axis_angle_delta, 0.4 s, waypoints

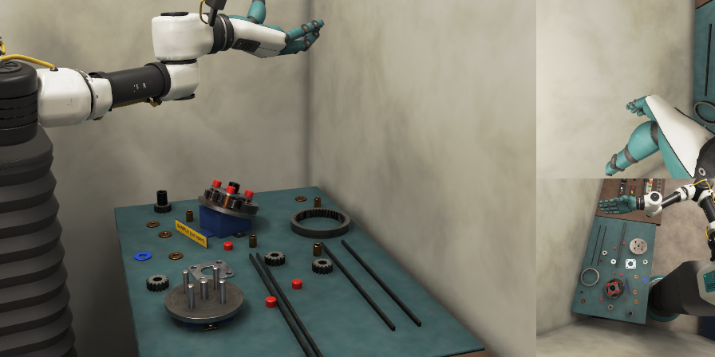R 532 -362 1395, 76 44 49, 65 -41 -64, 96, tips 15 -12 123, 21 106 124, 4 106 125, -13 107 122, -28 104 102. Base. Camera -10 -1421 1491, 40 86 -33, 90 -43 -1

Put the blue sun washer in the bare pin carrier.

position: -1.7 -5.9 -5.0; rotation: 0.94 0.14 -0.31 53.2; thumb: 0.0 0.0 0.0; index: 0.0 0.0 0.0
